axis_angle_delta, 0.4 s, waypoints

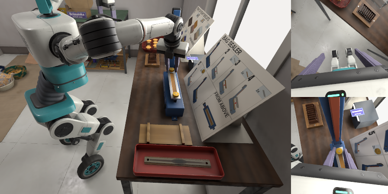R 445 -457 103, 36 16 -92, 40 -92 0, 33. L 373 6 210, 0 0 -100, 0 -100 0, 128. Base. Camera -115 -870 504, 51 55 -66, 74 -67 1

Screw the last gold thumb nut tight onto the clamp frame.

right position: 0.0 -0.2 -0.1; rotation: -0.01 0.00 1.00 49.5
left position: 0.0 0.0 0.0; rotation: 0.93 0.36 0.08 0.1
base: 0.0 0.0 0.0
